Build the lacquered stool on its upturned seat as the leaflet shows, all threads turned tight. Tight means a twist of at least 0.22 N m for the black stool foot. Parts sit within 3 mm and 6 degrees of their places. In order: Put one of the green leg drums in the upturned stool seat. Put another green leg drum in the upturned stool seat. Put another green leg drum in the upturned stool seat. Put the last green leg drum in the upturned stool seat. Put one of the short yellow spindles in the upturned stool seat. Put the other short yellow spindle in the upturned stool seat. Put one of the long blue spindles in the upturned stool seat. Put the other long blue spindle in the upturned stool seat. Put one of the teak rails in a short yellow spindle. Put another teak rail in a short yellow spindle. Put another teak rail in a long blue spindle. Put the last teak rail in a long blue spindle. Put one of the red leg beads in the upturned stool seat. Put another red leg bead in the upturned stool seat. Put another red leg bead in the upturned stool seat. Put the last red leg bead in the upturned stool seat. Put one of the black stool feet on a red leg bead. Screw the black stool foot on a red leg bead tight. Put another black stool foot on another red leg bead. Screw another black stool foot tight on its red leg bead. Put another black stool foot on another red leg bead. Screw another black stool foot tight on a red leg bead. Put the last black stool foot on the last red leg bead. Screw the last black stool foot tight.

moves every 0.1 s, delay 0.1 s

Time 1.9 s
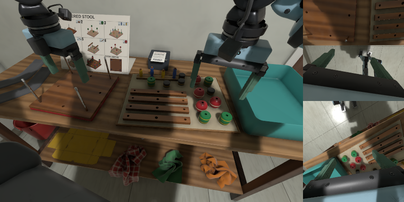C545 R542559317500600501408500540110e593517259 L440562336500600500592500461110e379506289 E522545

hold
B500501501
B502504503
B504507507
B505511510
B506515514
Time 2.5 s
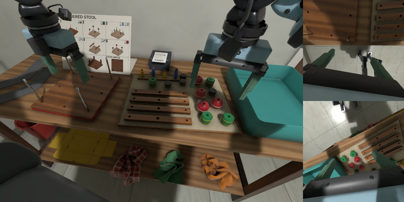C545 R542559317500600501408500540110e592517260 L440562336500600500592500461110e378506289 E522545

B508518517
B509521520
B511524522
B512527525
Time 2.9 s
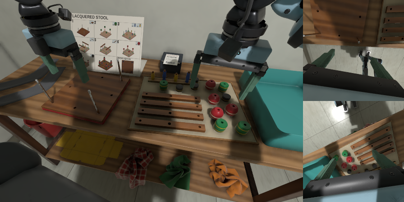C545 R542559317500600501408500540110e593517259 L440562336500600500592500461110e379506289 E522545

B513530527
B514532530
B515534532
B515536533
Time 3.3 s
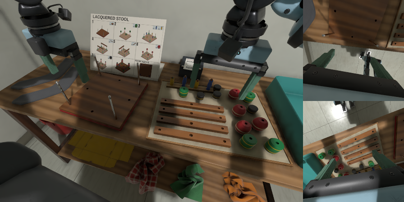C545 R542559317500600501408500540110e593517259 L440562336500600500592500461110e379506289 E522545

B516537534
B516538535
B516539536
B517540537
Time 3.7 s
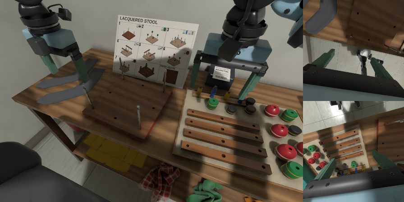C545 R542559317500600501408500540110e590517262 L440562336500600500592500461110e376506289 E522545

B517540537
B517540536
B516539536
B516537535
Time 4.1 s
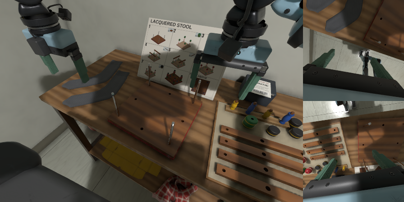C545 R542559317500600501408500540110e590517262 L440562336500600500592500461110e376506289 E522545

B516536534
B515534532
B514532530
B513530528
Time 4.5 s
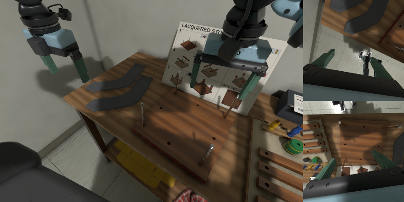C545 R542559317500600501408500540110e593517259 L440562336500600500592500461110e379506289 E522545

B512528526
B511526523
B510522520
B508519517
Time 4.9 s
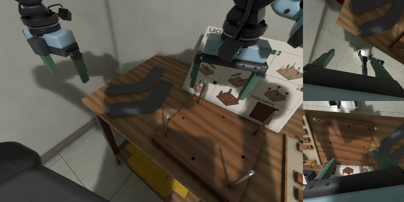C545 R542559317500600501408500540110e592517261 L440562336500600500592499461110e377506289 E522545

B507515515
B505512511
B504508508
B502505504
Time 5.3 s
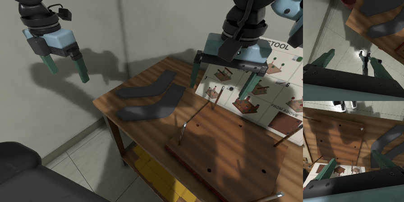C545 R542559317500600501408500540110e593517260 L440562336500600500592499461110e378506289 E522545

hold
hold
hold
E488500
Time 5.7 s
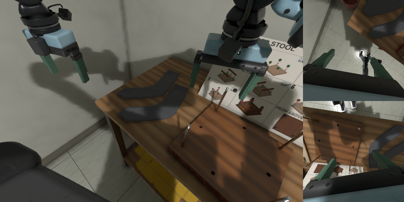C545 R542559317500600501408500540110e593517259 L440562336500600500592500461110e379506289 E522545

E462501
E429502
E396503
E372504
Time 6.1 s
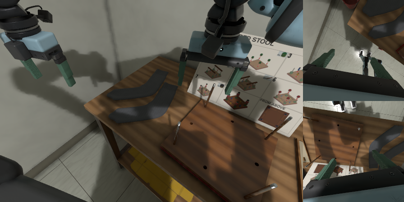C546 R531559322500600501404500527110e588517271 L427562327500600500596500473110e372506273 E515546

E359504
E360504
E374503
E399502
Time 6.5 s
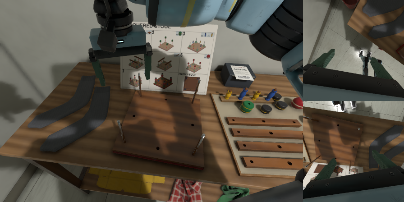C546 R476558324500600500404500471110e551517312 L385561273500600500596500529110e368506197 E482547

E435501
hold
hold
hold
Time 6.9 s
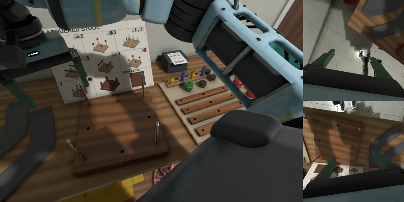C547 R444558310499600500421500439110e519517325 L377561230500600500579500561110e388506153 E461547

hold
hold
hold
R509502505499504499500 L493501492
R518505511499508499460 L486502482
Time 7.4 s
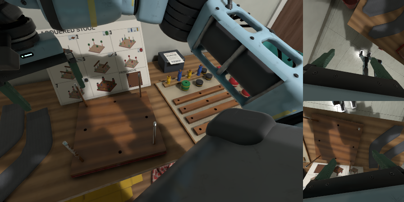C547 R444558309500600500421500439110e518517325 L377561228500600500579500561110e389506152 E461547

R526507517498513499460 L480505472
R530507519497516498460 L477508463
R528507518497518498469 L479511457
R523506515497518498500 L484514455
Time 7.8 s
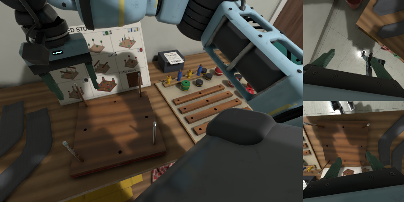C547 R456561317501600496408500460060e531519332 L367564213500600501579499561110e389521139 E461547

R521505513497518498500 L490517455
R520505512497517499500 L494519457e505577484
R515504510497513499500 L498516468e508553489
R510502507498508500500 L500511478e509521490
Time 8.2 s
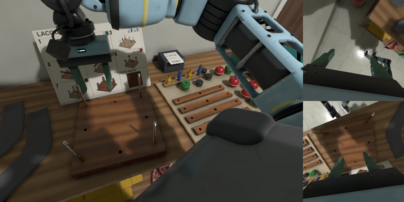C547 R464564322501600492402500481058e538521335 L363571197500600502579499562110e390545132 E461547

R508502505499506500500 L501507484e508505490
R507502504499506500500e508499501 L501506485e510504488
R507501504499506499500 L502507485e509505490
R508501506498508499500 L502508484e510507490
